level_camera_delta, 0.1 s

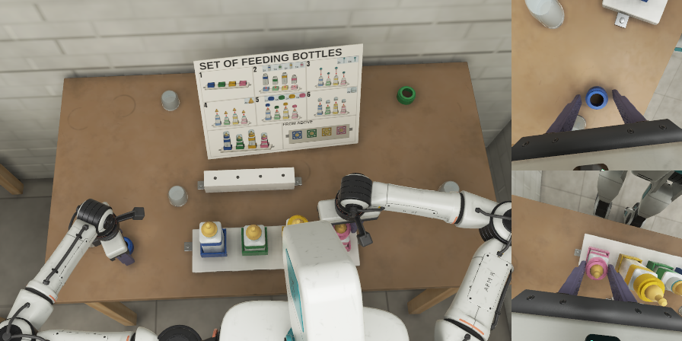R 186 1333 392, 0 100 0, -99 0 -13, 50. L -365 1430 376, 0 100 0, 45 0 -89, 76. Base. Camera 1446, -1 93 38, 100 1 0

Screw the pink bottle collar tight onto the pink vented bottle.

R500500500500511500494 L500500500 B500500500
